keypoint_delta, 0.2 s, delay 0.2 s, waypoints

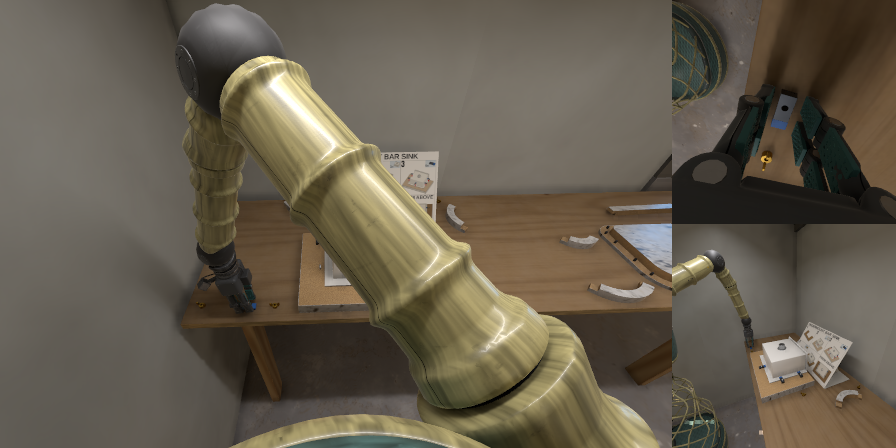R -271 736 488, 9 100 0, -6 0 100, 32. Base. Head -19 41. Camera 1609, 0 66 75, 100 0 0

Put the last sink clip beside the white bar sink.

R500510500500500500500500500 B500500500 E502503
